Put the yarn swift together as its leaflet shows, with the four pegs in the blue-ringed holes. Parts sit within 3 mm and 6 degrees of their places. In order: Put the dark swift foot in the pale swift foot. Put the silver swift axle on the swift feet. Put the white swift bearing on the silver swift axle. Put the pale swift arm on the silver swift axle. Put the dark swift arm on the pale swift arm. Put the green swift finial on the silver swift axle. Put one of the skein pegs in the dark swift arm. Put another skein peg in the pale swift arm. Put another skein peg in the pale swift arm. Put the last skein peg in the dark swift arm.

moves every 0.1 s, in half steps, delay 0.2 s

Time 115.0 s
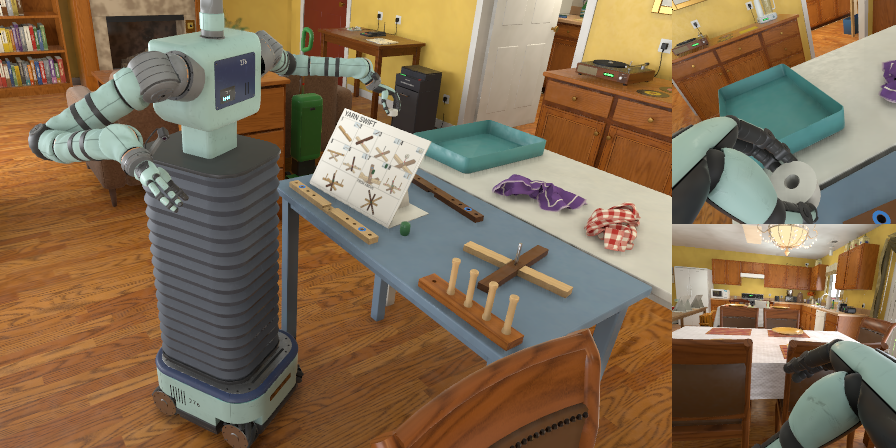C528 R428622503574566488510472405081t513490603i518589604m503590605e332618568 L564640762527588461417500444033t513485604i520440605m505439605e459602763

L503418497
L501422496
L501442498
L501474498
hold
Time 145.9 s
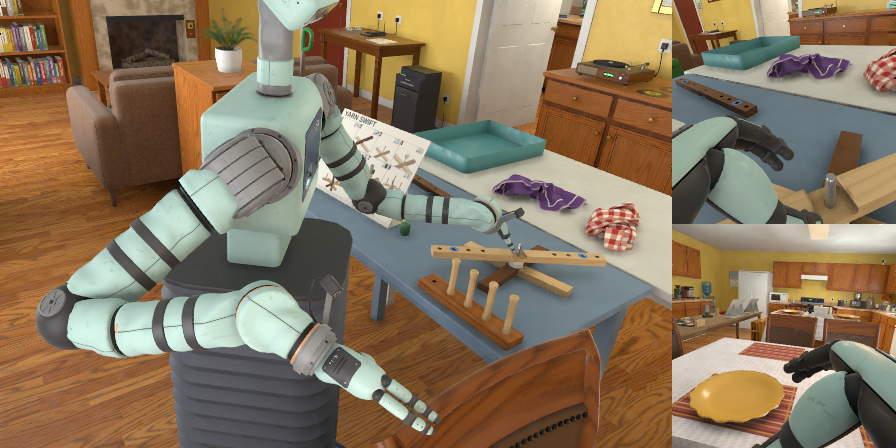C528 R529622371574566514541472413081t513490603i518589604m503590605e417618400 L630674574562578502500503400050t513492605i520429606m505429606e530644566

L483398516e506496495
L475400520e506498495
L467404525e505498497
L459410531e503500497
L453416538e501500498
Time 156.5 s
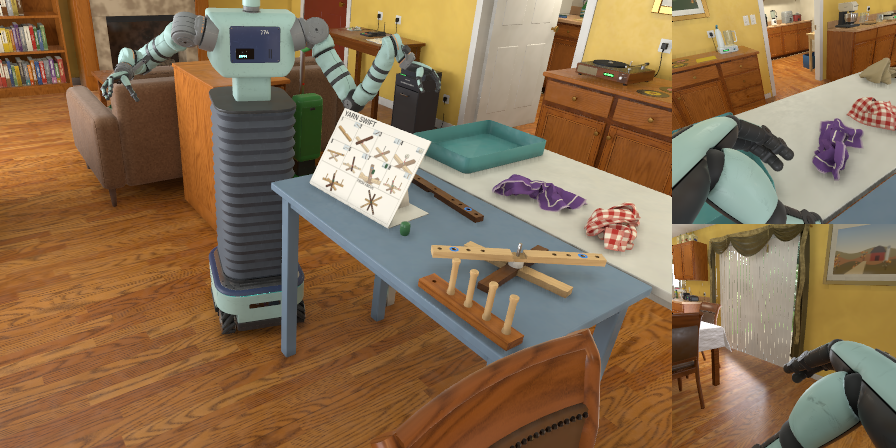C528 R335622691543566438438472427081t513490603i518589604m503590605e313618802 L593612730527579444409502459050t512492605i520429606m505429606e527639777

B499518485
B499508493
hold
hold
hold
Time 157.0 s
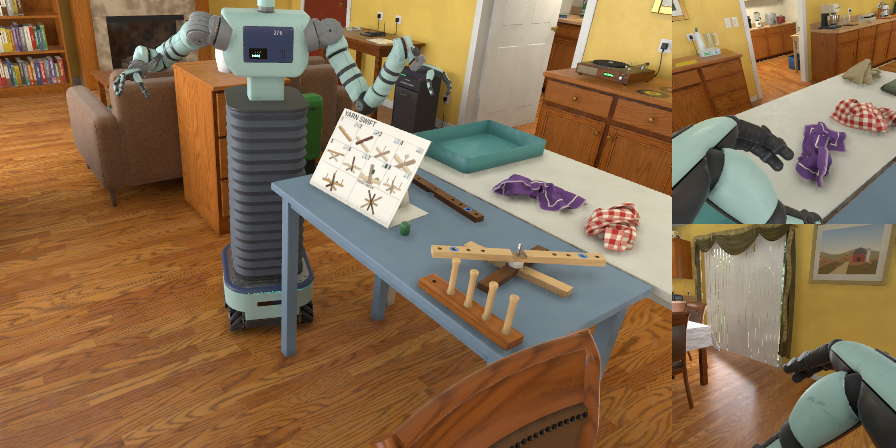C528 R339622700539566436433472431081t513490603i518589604m503590605e327618815 L599612723524578443406502465050t512492605i520429606m505429606e538639773

hold
hold
L501524498t500503500i500497500m500497500
L496552492504498501500
L493570487507496504500
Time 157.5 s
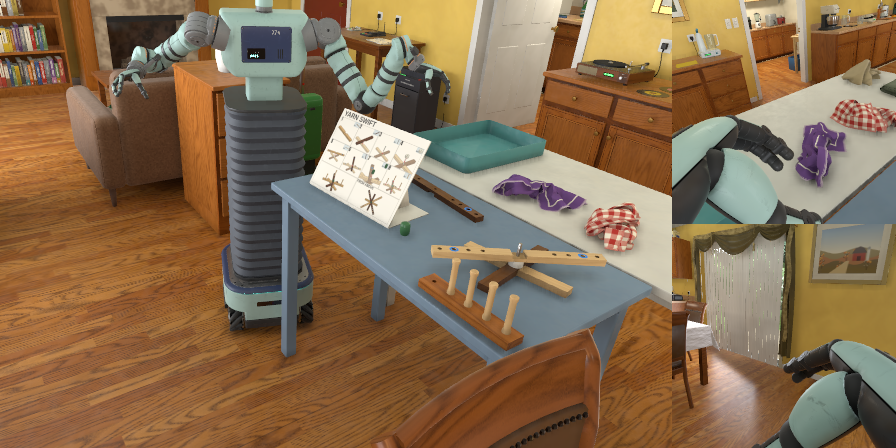C528 R339622700539566436433472431081t513490603i518589604m503590605e327618815 L598613723524578443406503465050t512492605i520429606m505429606e538639774

L492582485509496505500e487520534
L495590484511494505500e490518532
L498592485510494507500e487514521
L500592485512494508500e488510511
L500590485512494508500e492504506
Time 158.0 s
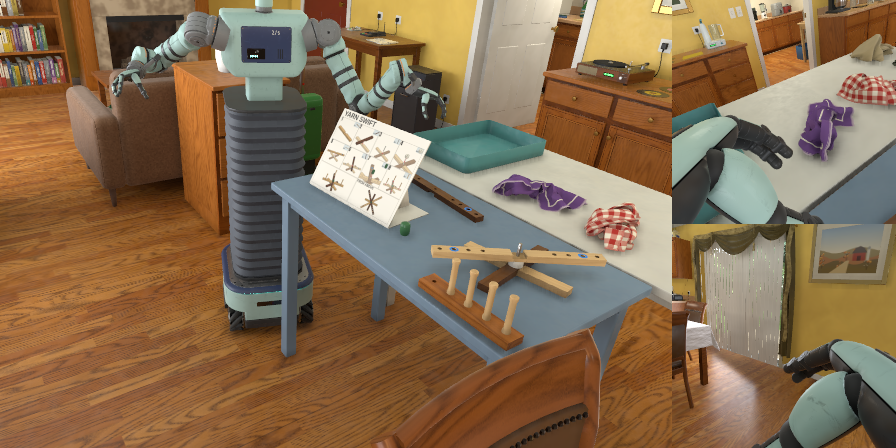C528 R338622700539566436433472431081t513490603i518589604m503590605e326618815 L597636719523584451408502461055t512495605i520427606m505427606e534644782

L501590484512494508500e493502502
L503590484510494507500e497500497
L503590484508494507500e500500494
L503590484509494505500e502498492
L507590485507496504500
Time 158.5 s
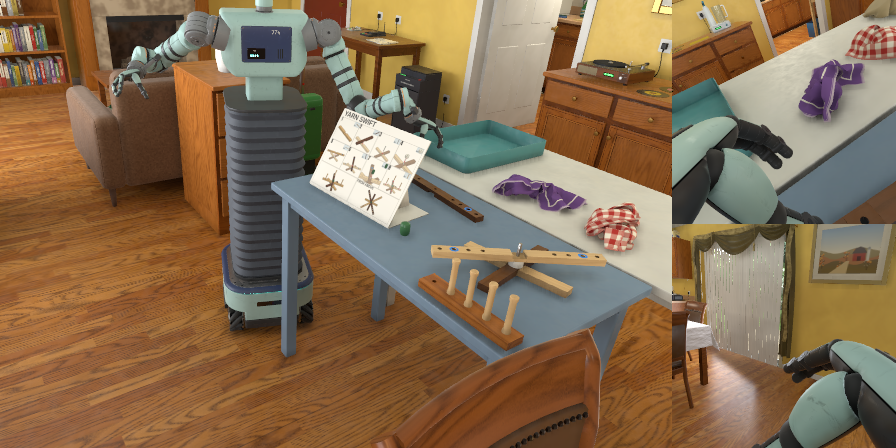C528 R338622700539566436433472431081t513490603i518589604m503590605e327618815 L597662715519590462411500455055t512495605i520427606m505427606e532645783

L507586485503498503500
L506574487501498503500
L505558491
L502530494
L501506498
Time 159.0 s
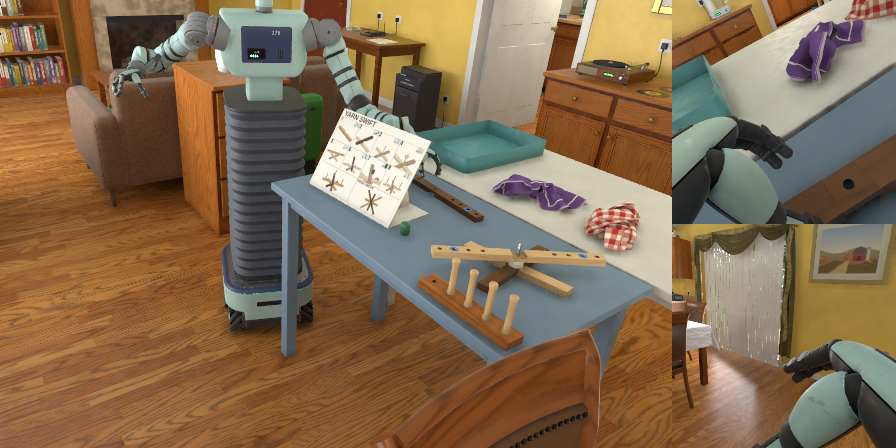C528 R338622700539566436433472431081t513490603i518589604m503590605e326618815 L599686711517593467412500452055t512495605i520427606m505427606e533644779

hold
hold
hold
L501512498
L500526494503502499500
L500528494
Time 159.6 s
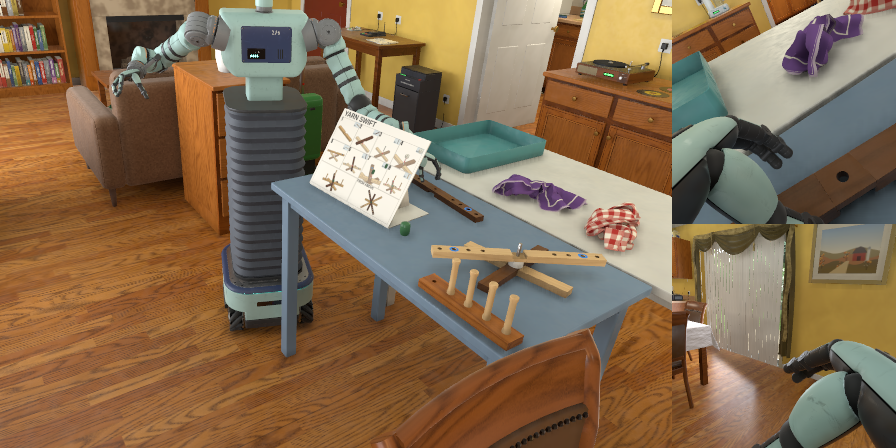C528 R338622700539566436433472431081t513490603i518589604m503590605e326618815 L599689710517593467412499452055t512495605i520427606m505427606e533644778

L502526494500500500500
L501514496
L500502500
hold
hold
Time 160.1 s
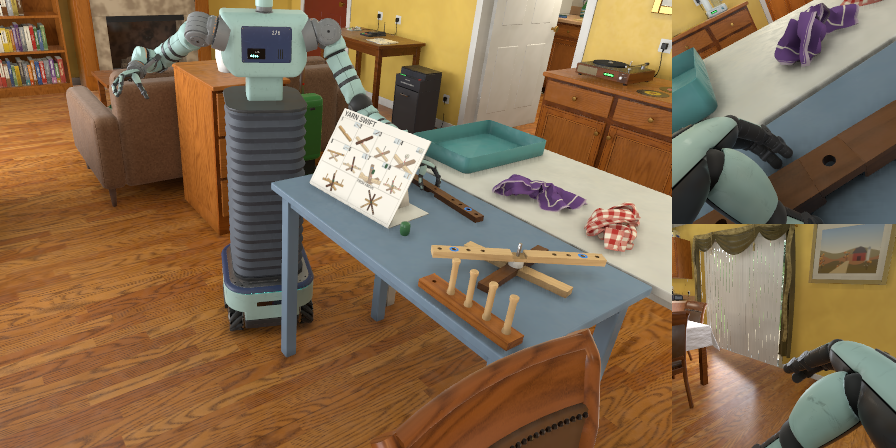C528 R338622700539566436433472431081t513490603i518589604m503590605e326618815 L599696709518593467412500453055t512495605i520427606m505427606e533642776

Lt500495500i500504500m500506500
Lt500490500i500509500m500511500
Lt500489500i500510500m500512500
Lt500489500i500511500m500512500
Lt500490500i500506500m500506500
Lt500503499i500507499m500501499
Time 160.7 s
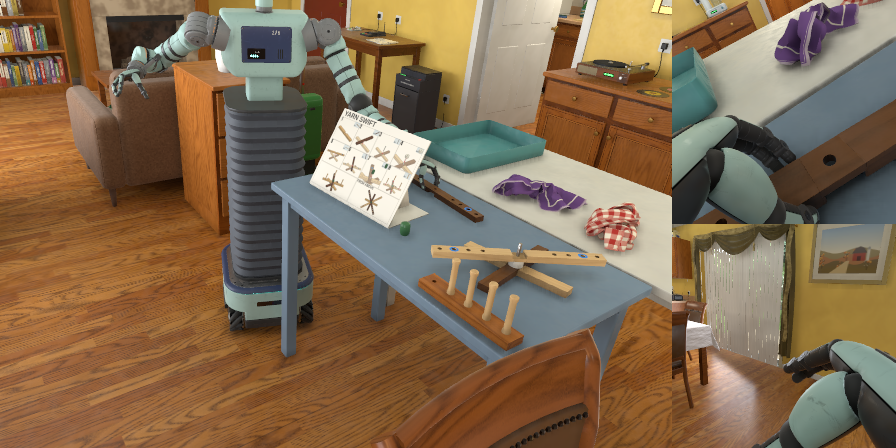C528 R338622700539566436433472431081t513490603i518589604m503590605e326618815 L599696709518593467412500453037t512486605i520436606m505438606e533642776

Lt501487497i499508498m500508497
Lt503472491i498514496m500515494
Lt505459483i497518494m499519492
hold
L499494502496500499500i498520493m499520491
L499490502491500495500
L499484502488500492500i498520493e501508525
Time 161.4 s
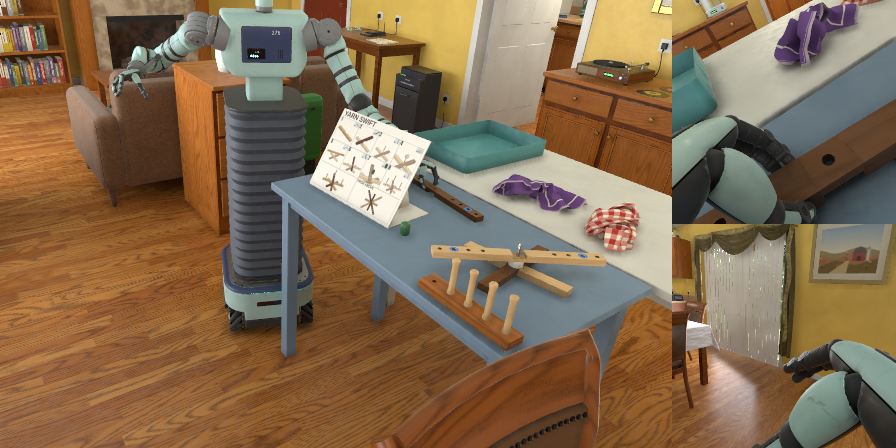C528 R338622700539566436433472431081t513490603i518589604m503590605e326618815 L599696709518593467412500453030t512483604i520441605m504441605e533642776

L499478504486500491500t504463485i497519494m500519492e501508530
L499474504485500493500t504466488i497517495m500517494
L499468502t503469489i498515495m501516494
L499452502496500499500t503471491i498515496m501515495
L501434503t502473491i499514496m500514495
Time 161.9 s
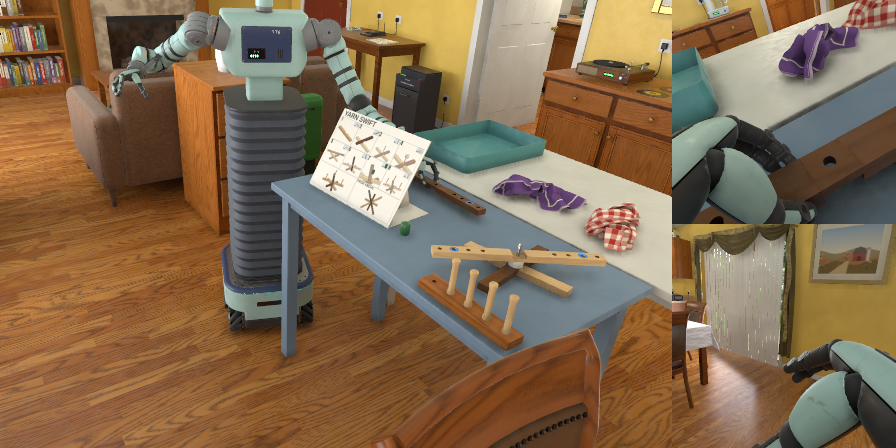C528 R339622700539566436433472431081t513490603i518589604m503590605e326618815 L599691709523587457412500453030t512483604i520441605m504441605e533644782

L501420503t502474492i498513496m499513495
L503406505t502475493i498512497m499513496e504498499
L503398511t503474492i498513496m500514495e508496496
L506396514t504471491i499514496m500515495e505494491
L509398519t504467488i499516495m500516494e507492485
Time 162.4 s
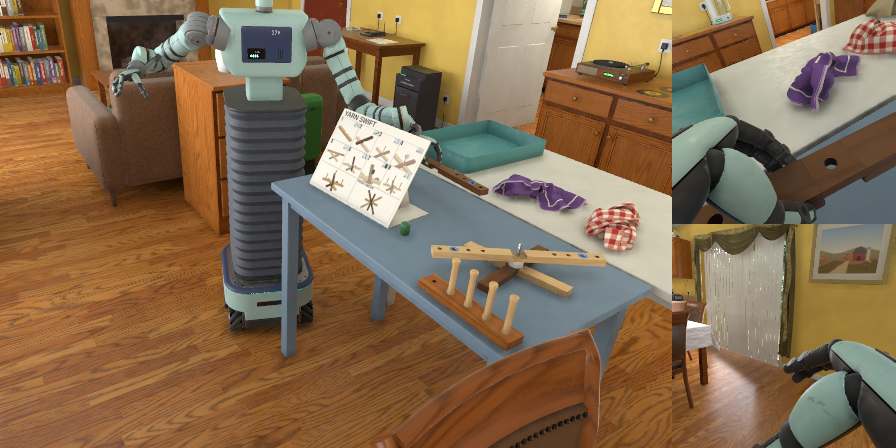C528 R338622700539566436433472431081t513490603i518589604m503590605e326618815 L599670710523587456412500453030t512484604i520441605m505441605e533645783

L509400524t504463485i498518494m499519492e507490483
L510400528e510488480
L513402533
L515406538t505464486
L519408546t505466487i498517495m499518493
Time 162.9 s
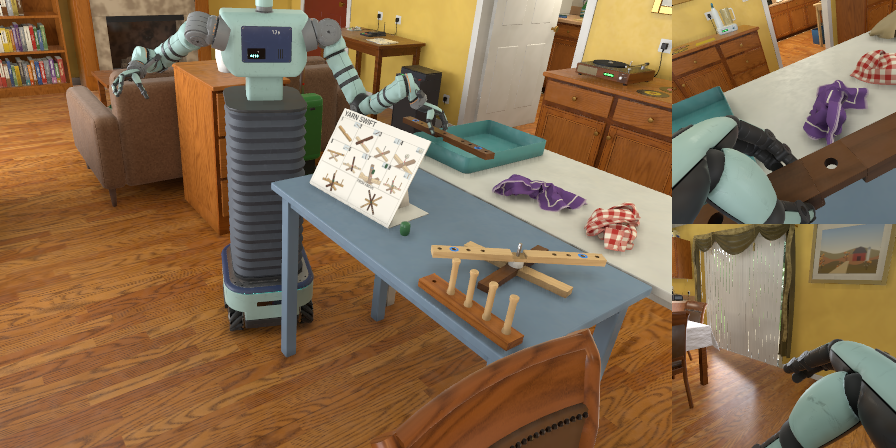C528 R339622700539566436433472431081t513490603i518589604m503590605e326618815 L602643717523587456412500453030t511483604i520441605m506441605e535643780

L521412553t505468488i498516495m499517493e522478484
L523416560t504470490i498515496m499516495e526476489
L526426566t504471491i498514496m499515495
L528434573t504472491i498513496m499514495
L525452568t504474492
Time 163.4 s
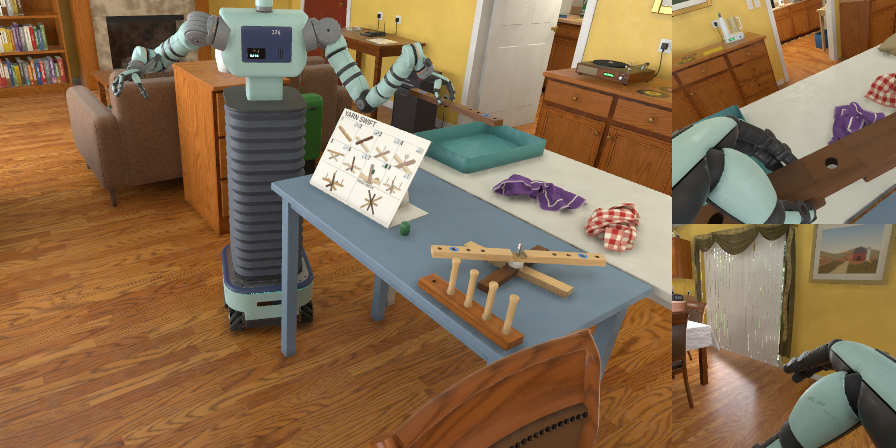C528 R339622700539566436433472431081t513490603i518589604m503590605e327618815 L608620731523587456412500453030t512484604i521441606m506441605e540638775

L522476557t503475493i498512497m499513496
L515492540
L505494518t503473492i498513496m499514495
Lt503470490i498515495m499515494
Lt504467488i498516495m499517493
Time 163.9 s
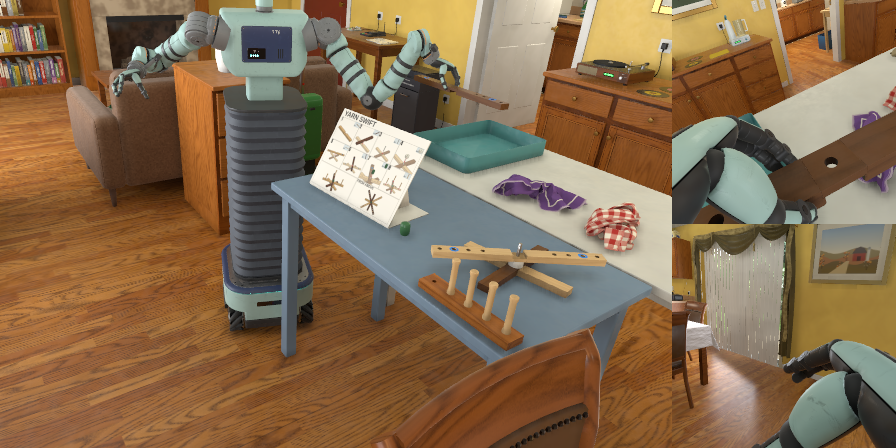C528 R339622700539566436433472431081t513490603i518589604m503590605e327618815 L613612746523587456412500453030t513484604i520441606m505441606e544634776

Lt504464486i498517494m499517493
Lt504463485i498518494m500518493
hold
hold
Lt504465487i497517495
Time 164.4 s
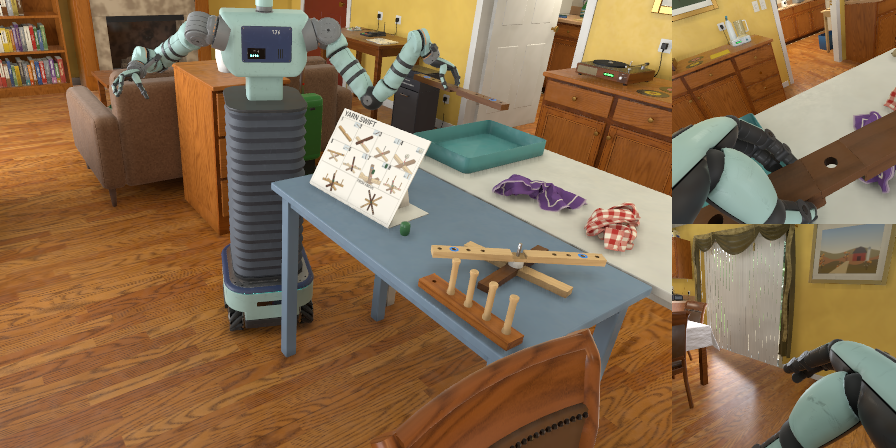C528 R339622700539566436433472431081t513490603i518589604m503590605e327618815 L613612746523587456412500453030t513484604i521441605m505441605e544634776

Lt504468489i497515496m498516494
Lt504470490i497514496m498515494
Lt503473491i498513496m499514495
Lt503475493i499512497m500512496
Lt502476493 B501496502
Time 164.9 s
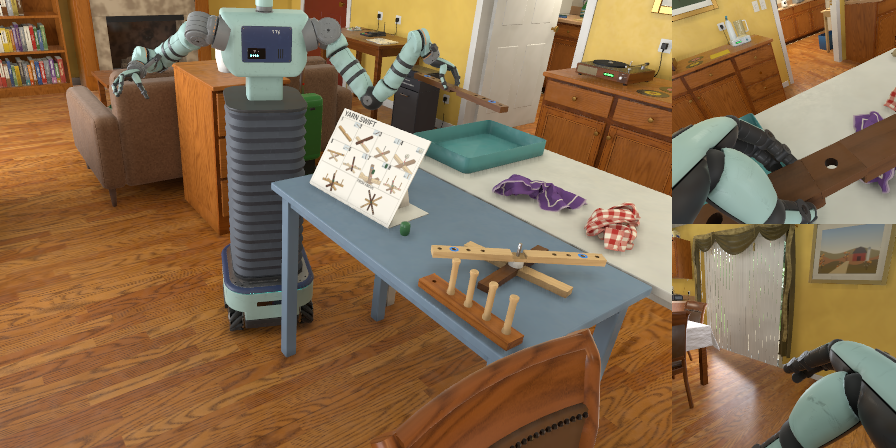C528 R339622700539566436433472431081t513490603i518589604m503590605e327618815 L613612746523587456412500453030t513484604i520441606m505441605e544634776

Lt502475493 B504487505
B507478508
Lt503469490i498515496m499515495 B510470511
Lt504467488i497516495m499516494 B513462514
Lt504466487 B515455516
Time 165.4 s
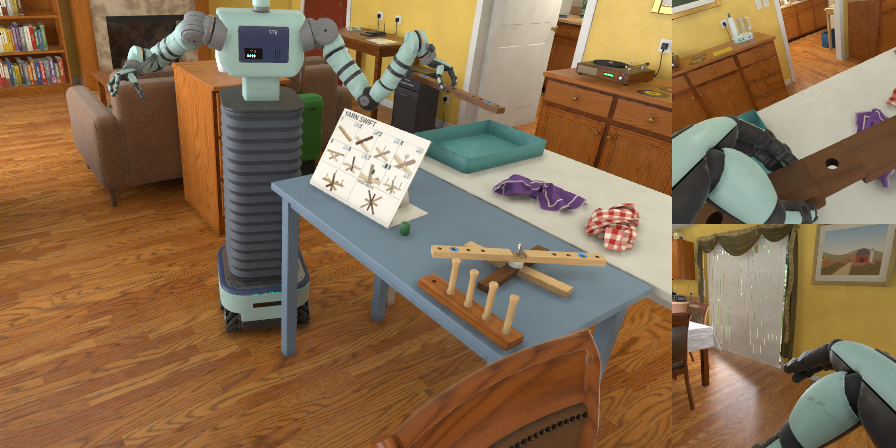C528 R335621695540566436435472430081t513490603i518589604m503590605e321618811 L609613746524587456413499451030t513484604i521441606m505441605e540634774

B517449519
Li499517494m500517493 B519444521
Lt504466487 B520440522
B521437523
Lt503468488i497516495m499516494 B522436524
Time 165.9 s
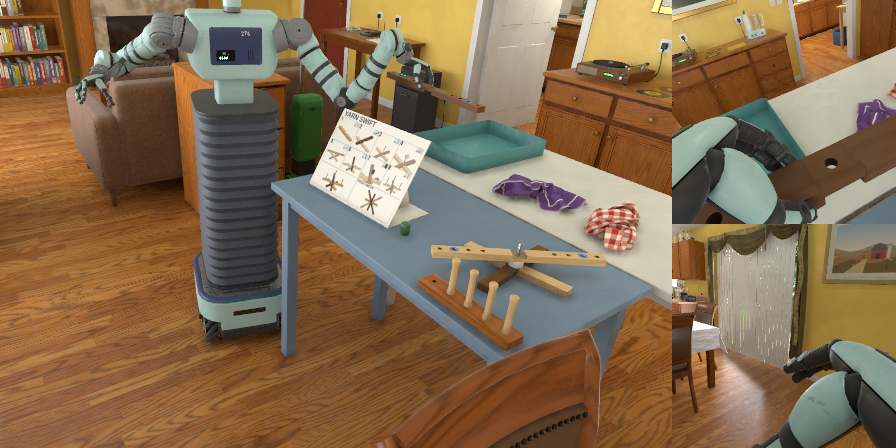C528 R317622672544566439440472425081t513490603i518589604m503590605e298618788 L587612742527587458416500445030t513484604i520441606m506441605e518634766

Lt503470490i497514496m498515495 B522437524
Lt503471491i498513496m498514495 B521439523
Lt503472491 B520441522
Lt503473492m500513495 B519445520
B517450518
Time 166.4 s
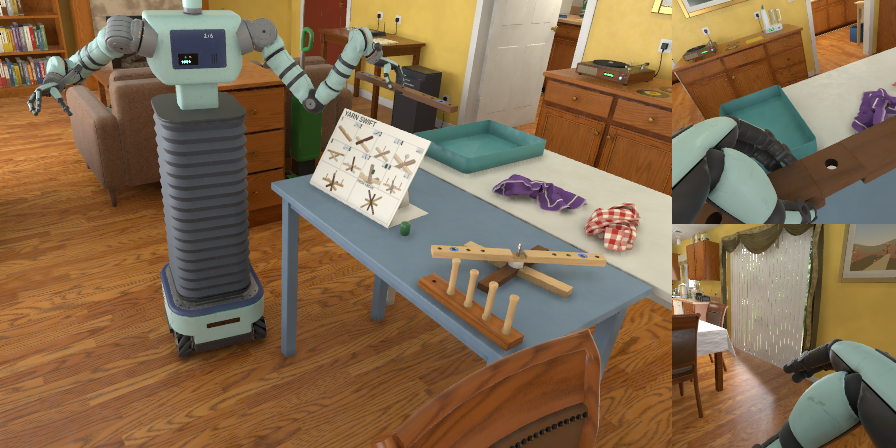C528 R296622637550566444447472420081t513490603i518589604m503590605e263618749 L557612734531587461422500437030t512484604i520441605m505441605e484634751

B514456516
B512464514
Lt504469490i498514496m499515495 B510472511
Lt504466487i497516495m499516494 B507480507
Lt504465487m499517494 B503489504
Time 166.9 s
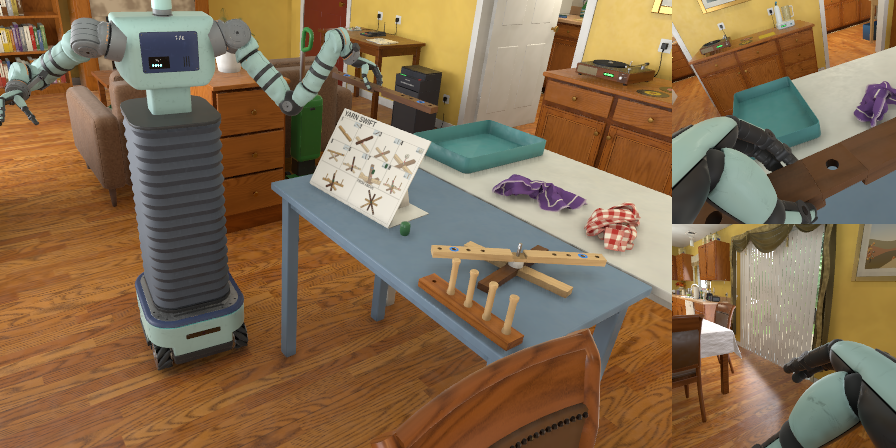C528 R285623617554566447452472417081t513490603i518589604m503590605e248618728 L540612728534587463426500433030t512484604i521441605m505441605e469634742

Li498517495 B502497502
Lt504464486i498518494m500518493 B504500501
Lm500517493 B509500501
Lt504465487i498517494 B515499502
Lt504467488i499516495m499516494 B520498503
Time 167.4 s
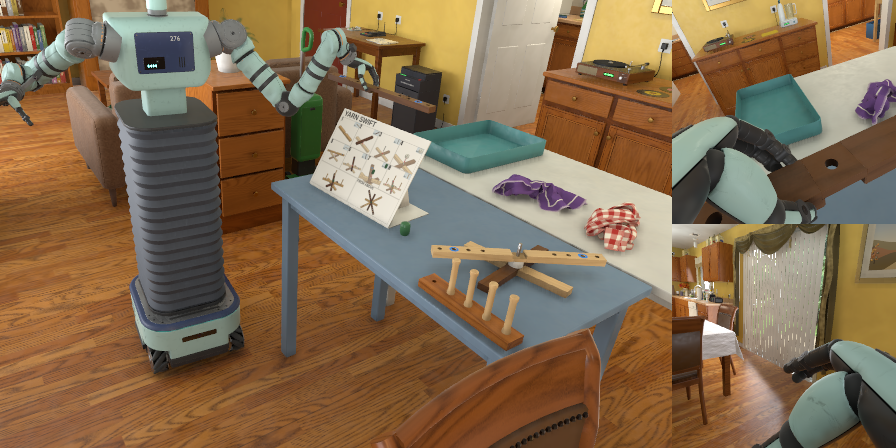C528 R285622613554566448453472416081t513490603i518589604m503590605e244618722 L539612728534587463427500432030t513484604i520441605m505442605e465634739

Lt503469489i499515495m499515494 B525498504
Lt503470490i498514496m499514495 B530498505
Lt503471491i498513496 B535497506
Lt503472491m500513495 B539497507
B543497508
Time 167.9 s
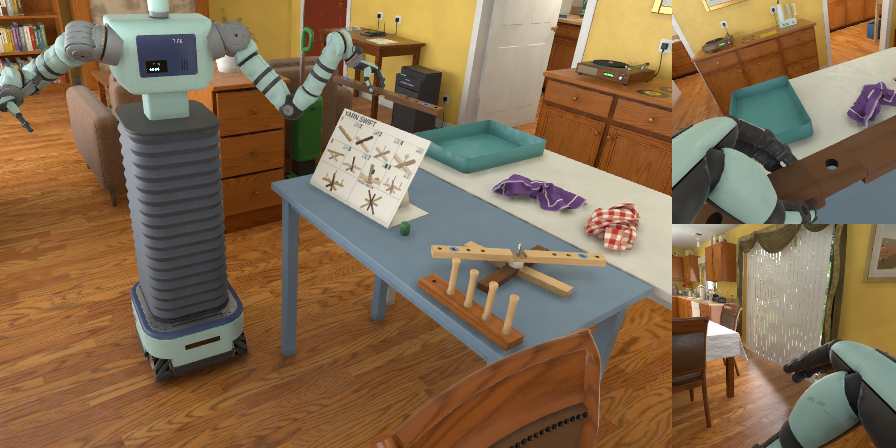C528 R293622597555566449455472415081t513490603i518589604m503590605e250618705 L545612716534587464428500431030t512484604i520441605m504441605e471634726

Lt503473492 B547496508
Lt503470490i498514496m500515495 B551495508
L500496494t504467488i498515495m499516494 B555495509
Li498516495 B559495510
B562495511
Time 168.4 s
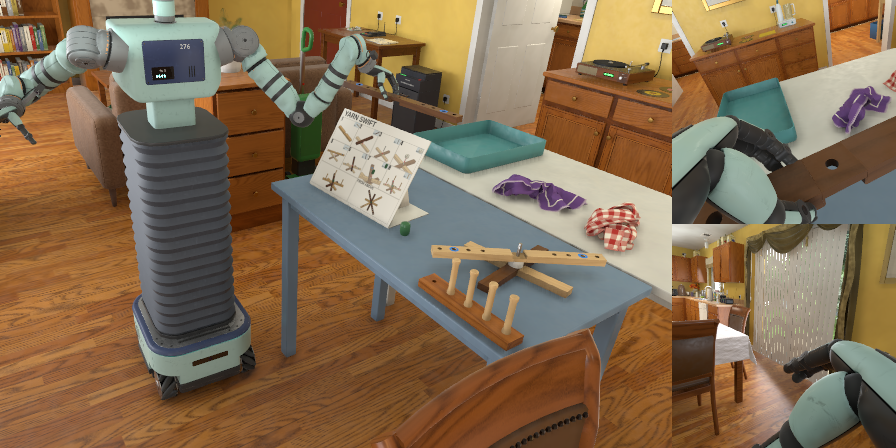C528 R307622574556566450457472414081t513490603i518589604m503590605e259618683 L555612699535587465430500429030t512484604i520441605m506441605e479634709

B564495511
Lt503469489i498515495m500515494 B566495511
Lt503470490i498514496 B568494511
Lm500514495 B570494512
Lt504467488i498515495m500516494 B571495512
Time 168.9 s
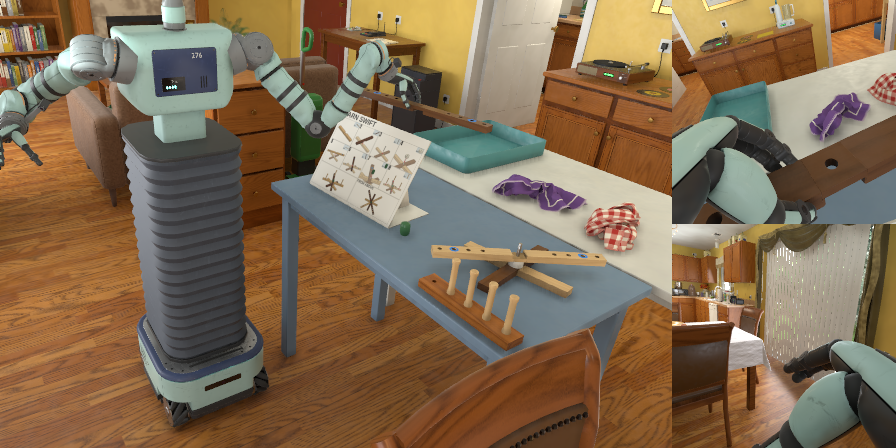C528 R328622539558566453461472412081t513490603i518589604m503590605e276618647 L571612675537587467433500426030t512484604i521441605m505441605e494634683

Li498516495 B572494512
B572494512
B572494512
Lt503469489i498515495m499515494 B572494512
Lt503470490i498514496m499515495 B571495512
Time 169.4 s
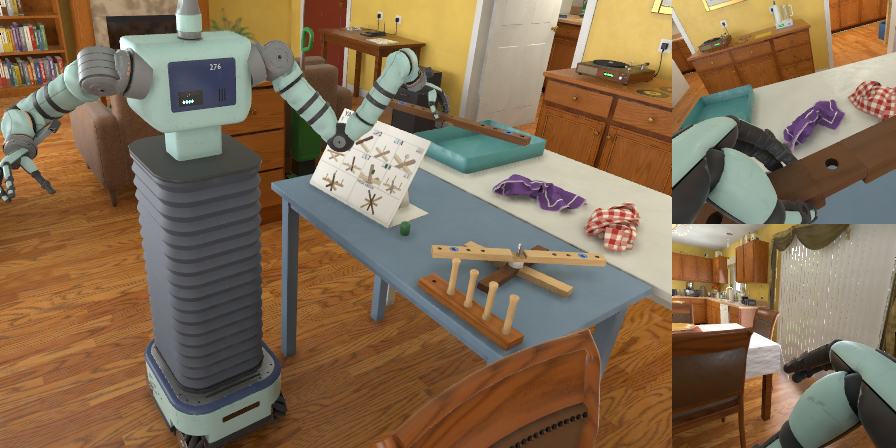C528 R353622500560566456465472411081t513490603i518589604m503590605e296618607 L590612648538587468436500423030t512484604i521441605m506441605e513634652

B570495512
Lt504468488i498515495m499516494 B569494512
Lt503469489m499515494 B567494512
B564495511
Lt504467488m500516494 B562495510
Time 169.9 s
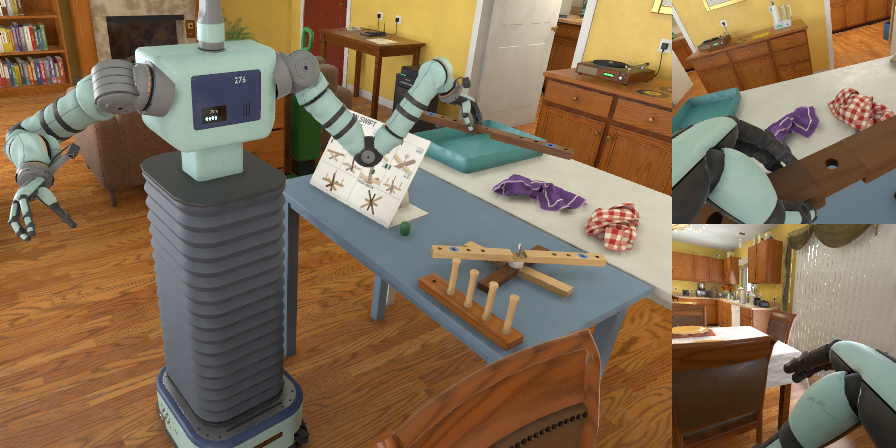C528 R383622461563566459470472409081t513490603i518589604m503590605e322618560 L611612621540587470441500420030t512484604i520441605m505441605e536634618

B559495510
B556496510
Lt503469489 B552496509
Lt503470490i498514496m499515495 B549496508
B545496507
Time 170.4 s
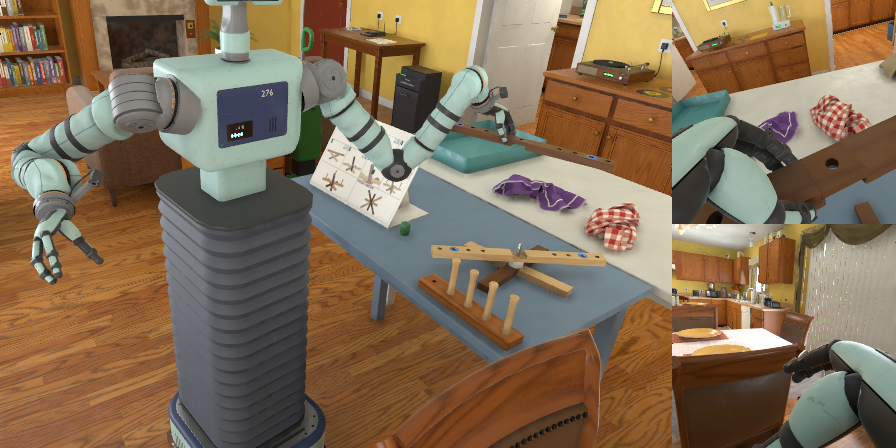C528 R404622435564566461473472408081t513490603i518589604m503590605e338618535 L627612602541587472443500418030t512484604i521441605m506441605e550634600

Lt503471491m499514495 B540496507
Lt503472491i498513496 B536497506
B531498505
Lt504470490i498514496m499515494 B526498504
Lt504468489i498515496m499516494 B521498504
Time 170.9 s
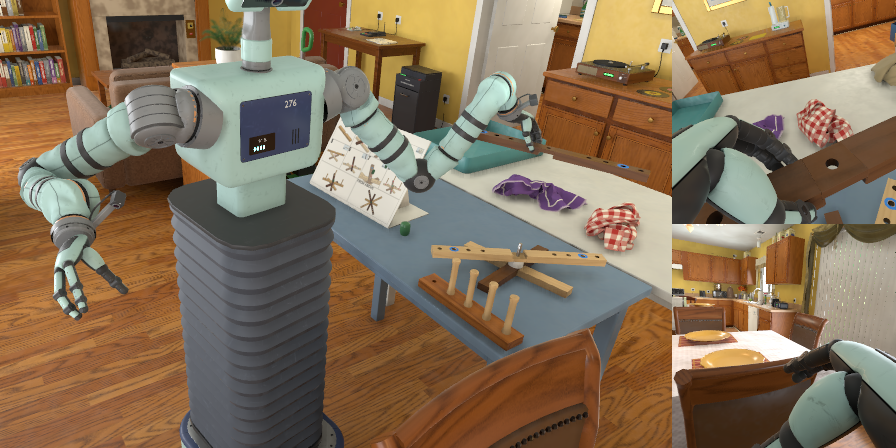C528 R421622415565566463475472407081t513490603i518589604m503590605e354618513 L639612588542587473446500416030t512484604i521441605m506441606e563634583

B516498503
Li498516495 B511499502
Lt503470490i498515495 B506500501
Lt503471491i498514496m498514495
Lt503473491i498513496
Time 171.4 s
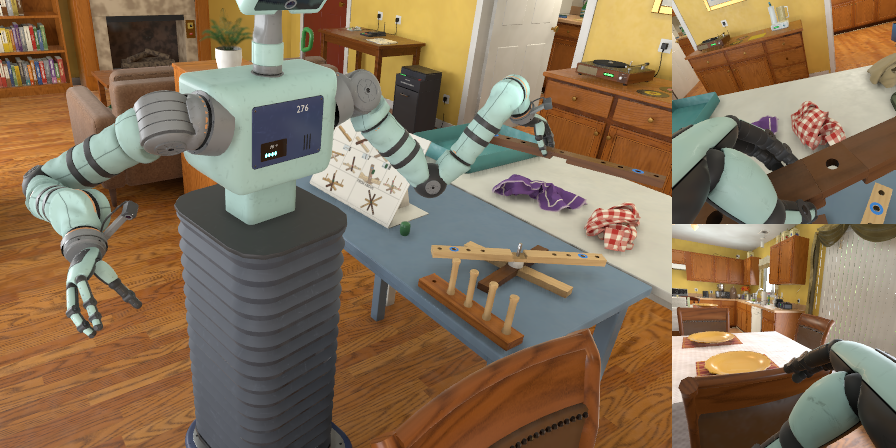C528 R429622407565566463476472407081t513490603i518589604m503590605e361618503 L645612583542587474447500415030t513484604i521441606m506441605e570634576

Lt504470490i498514496m499515494
Lt504469489
Lt504467488i497516495m500516494
hold
hold
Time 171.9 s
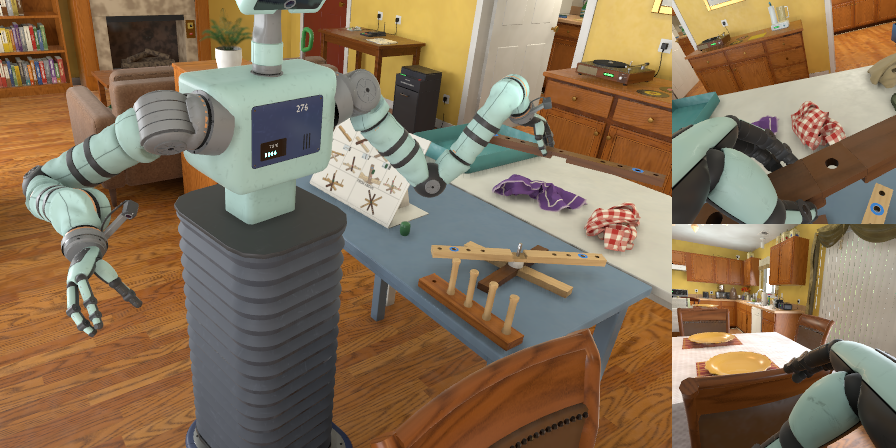C528 R428622408566566463476472407081t513490603i518589604m503590605e361618502 L645612583542587473447500415030t513484604i521441605m505441605e570634575

hold
hold
L492520500500508500500t503466488
L487546500500516500500
L487554502500524500500
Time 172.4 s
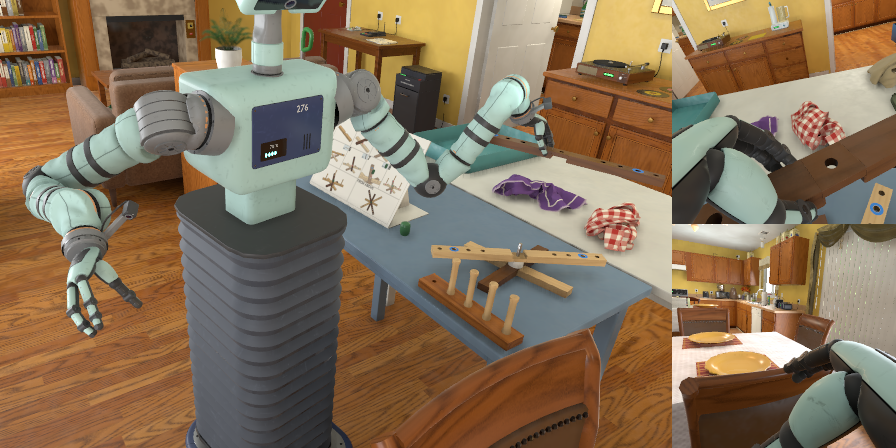C528 R429622408566566463476472407081t513490603i518589604m503590605e361618502 L644614583541587472444500417030t513484604i520441605m505442605e568636577

L489552501500530500500t503468489i499516495e453528559
L493548502500534500500t503469489i499515495m500515494
L493546502498536499500t502470490m500514495
L494544500498536499500t502471491i498514496
L496540501501534498500i498513496
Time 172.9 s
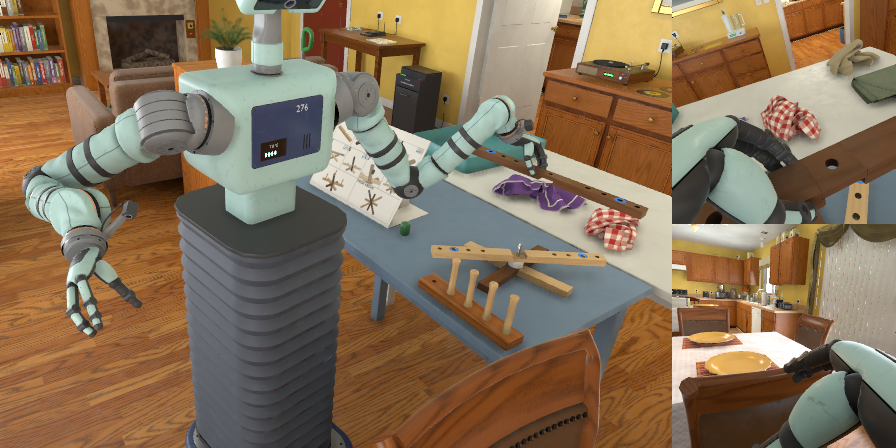C528 R428622408566566463476472407081t513490603i518589604m503590605e361618502 L642628583533587464425500433030t513484604i521441605m505441605e558642588

L497540501501534498500t503472491
L496542501498534499500
L496544501498534499500
L497546501500536500500t504467488i498515495m499516494
L497552501500536500500t504466487i498516495
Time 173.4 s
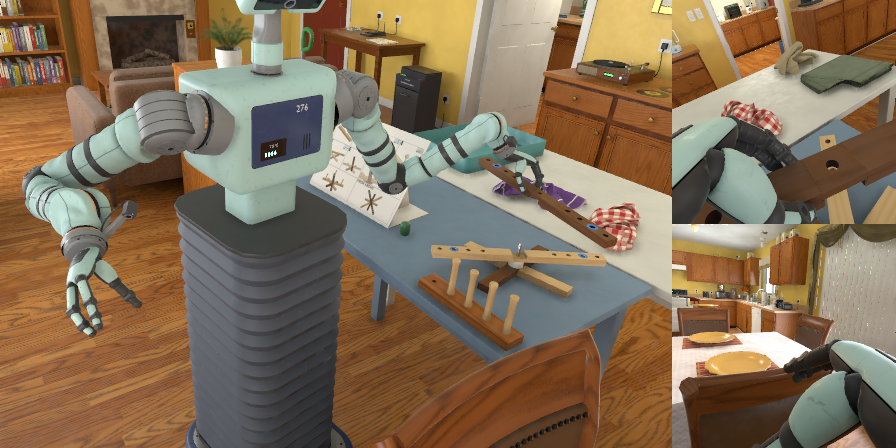C528 R428622408566566463476472407081t513490603i518589604m503590605e361618502 L640641583519587455408500461030t512484604i520441605m506441605e549644599

L498558499498534499500m499517493
L498568499500532500500
L500574500500528500500
L500564500500518500500t504467488m499516494
L498546499501510498500t504469489i498515495
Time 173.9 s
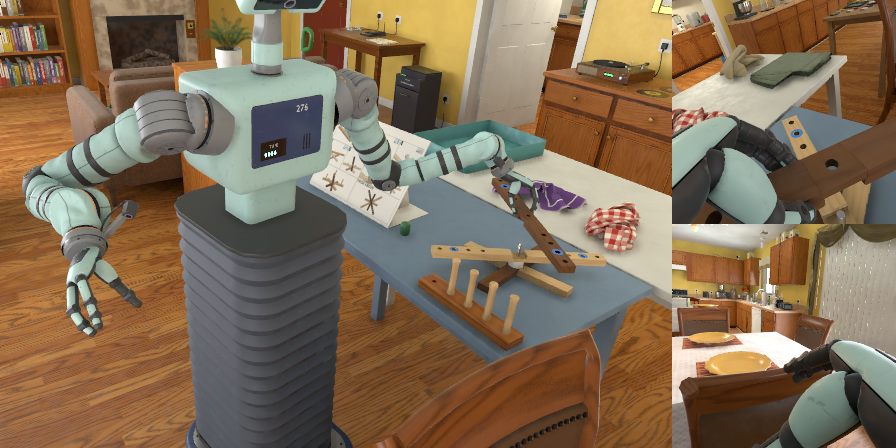C528 R428622408566566463476472407081t513490603i518589604m503590605e361618502 L639659583504587451400500493030t512484604i521441605m505441605e545644604

L498530499t504470490i498514496m499515495
L499516497500502500500t504471491i498513496m500514495
L499506497t504472491e501504490
hold
hold
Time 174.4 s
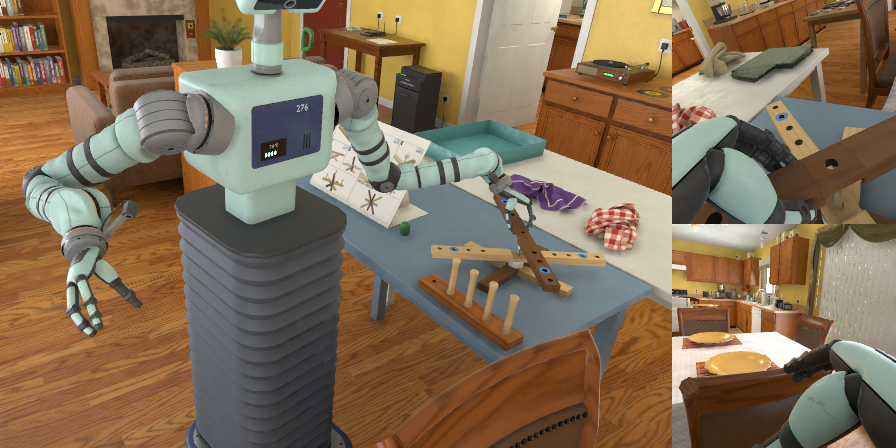C528 R428622408566566463476472407081t513490603i518589604m503590605e361618502 L639670583500587451400501501030t513484604i520441605m505441605e544645603

hold
hold
L502514501496500501500
L503530499492500500500
L501528498
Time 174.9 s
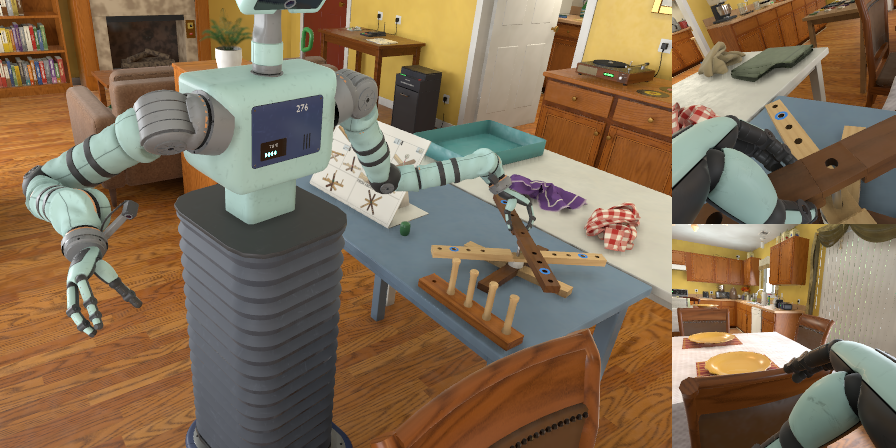C528 R428622408566566463476472407081t513490603i518589604m503590605e361618502 L639670583500587451400501501030t513484604i520441605m505441605e544645602

L500518500
L500508500
L498502499
hold
hold
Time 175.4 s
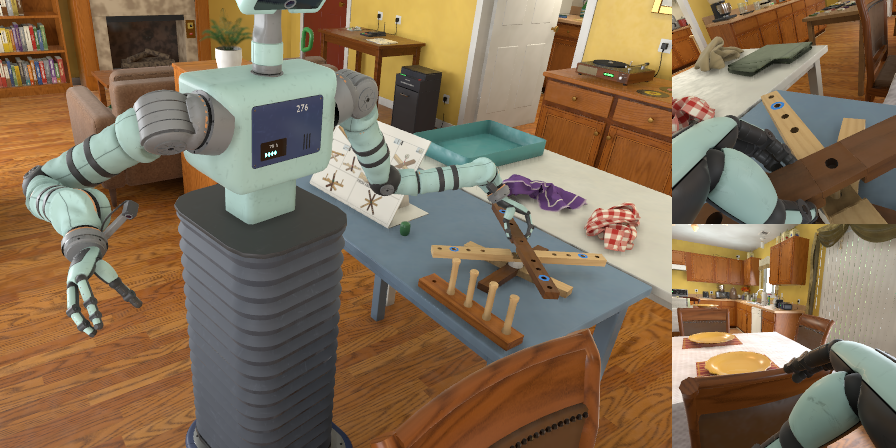C528 R428622408566566463476472407081t513490603i518589604m503590605e361618502 L639677583500586448400501501030t513484604i520441605m505441605e544646601

Lt502471491
L501498498
L501500498
L501510498498500499500
L500522500497502497500
L500526500
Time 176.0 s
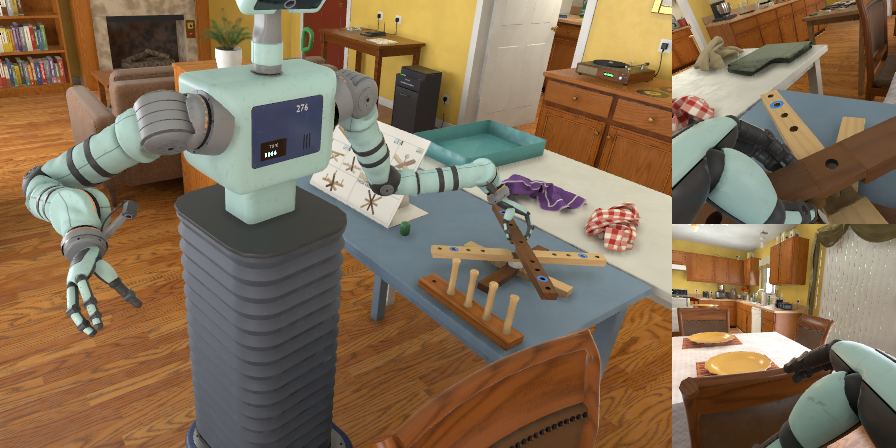C528 R428622408566566463476472407081t513490603i518589604m503590605e361618502 L639677583500586448400501501030t512484604i520441605m505441605e543646600

L501524498t503468489i498515496m499515494
L499518497t504466487i498516495m499517493
L498512499
L500506500
Lt504466487
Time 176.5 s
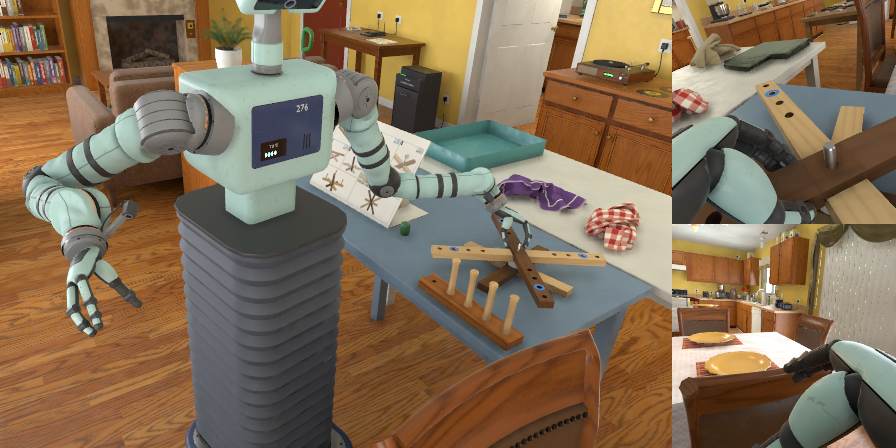C528 R428622408566566463476472407081t513490603i518589604m503590605e361618502 L639684582501585447400502502030t512484604i520441605m505441605e543647599

hold
Lt503467488m500516494
Lt503468489
Lt503469490i499515496m500515495
L500498500t502477493i499511497m500511496
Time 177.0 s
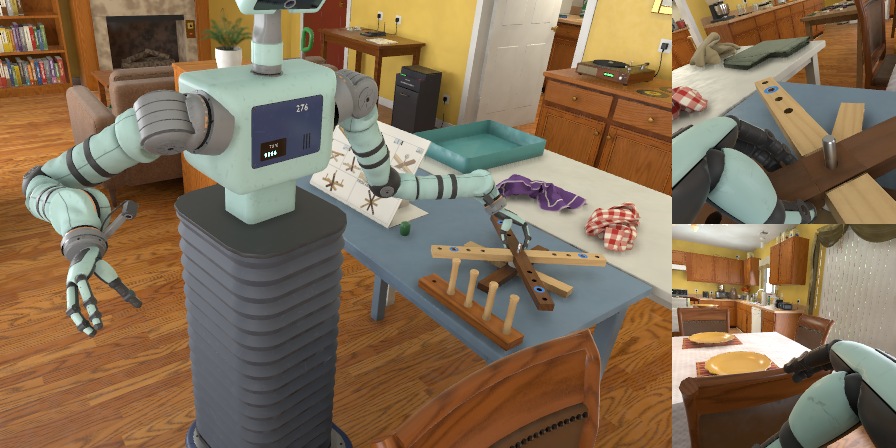C528 R428622408566566463476472407081t513490603i518589604m503590605e361618502 L639686583501585447400502502030t512484604i520441605m504441605e543647599

Lt501492499i499504499m500504499
Lt500501500i499500500m499500500
Lt500501500i500499500m500499500
Lt500501500i500498500m500498500
Lt500501500i500497500m500498500
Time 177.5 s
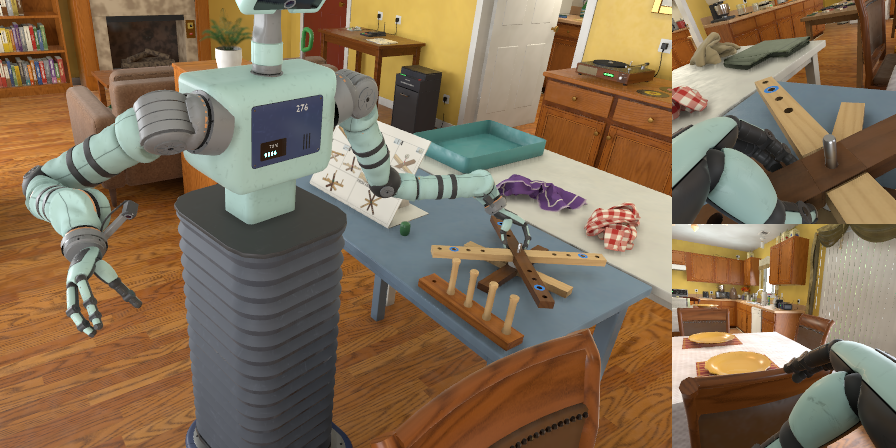C528 R428622408566566463476472407081t513490603i518589604m503590605e361618502 L639686583501585447400502502032t512485605i520440606m505441606e544647599

Lt500505500i500495500m500495500
L501498498t500509500i500490500m500490500
Lt500506500i500493500
Lt500502500
L500494500
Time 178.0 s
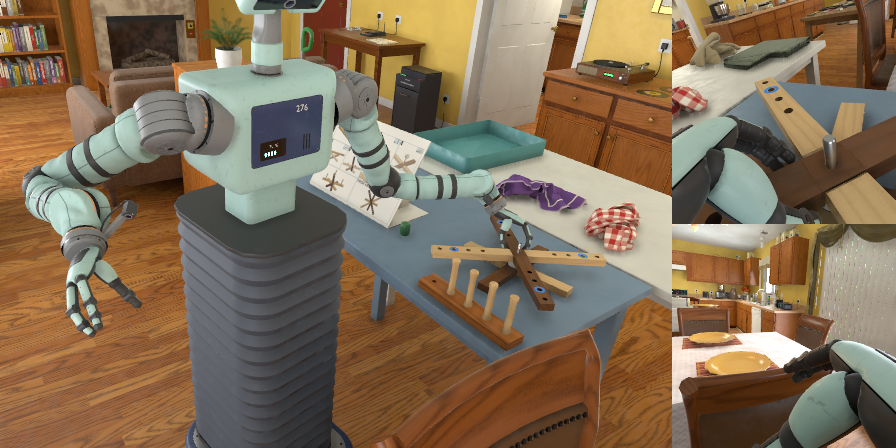C528 R428622408566566463476472407081t513490603i518589604m503590605e361618502 L639686583501585447400502502048t512492605i520432606m505432606e544647599

L500470506m501500500
L500446515t500499500
L499436518e502492520
L499440516
L500462508
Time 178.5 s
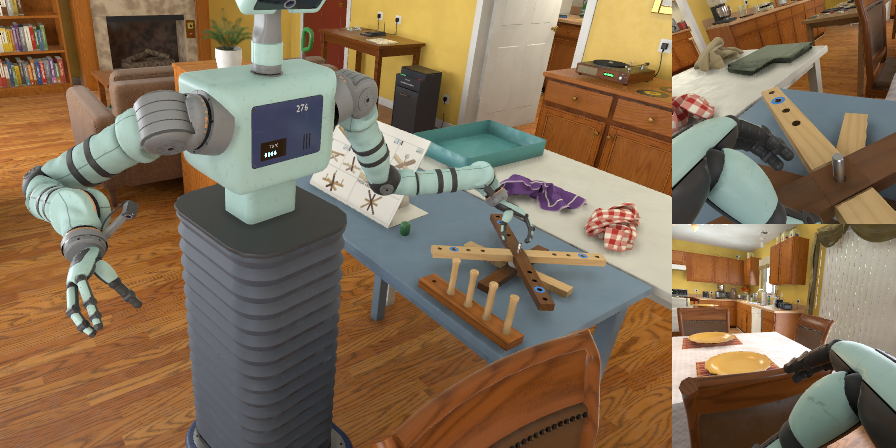C528 R428622408566566463476472407081t513490603i518589604m503590605e361618502 L639678585501585447400502501050t512493605i520430606m505429606e543646601

hold
hold
hold
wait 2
L502496501e497480545
Le494456586
